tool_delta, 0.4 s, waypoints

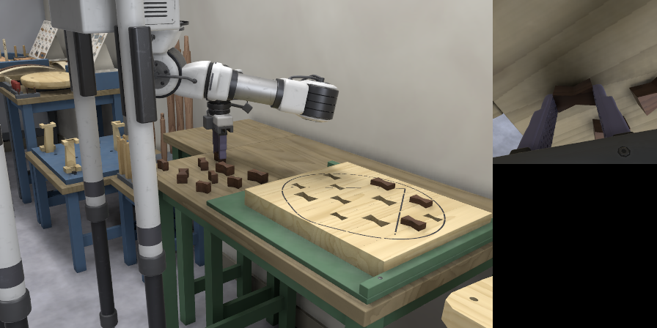R -78 453 1422, 0 100 0, 37 0 -93, 41. Base. Camera 485, 0 33 95, 100 0 0

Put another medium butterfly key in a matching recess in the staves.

R514525431501499501490 B500500500
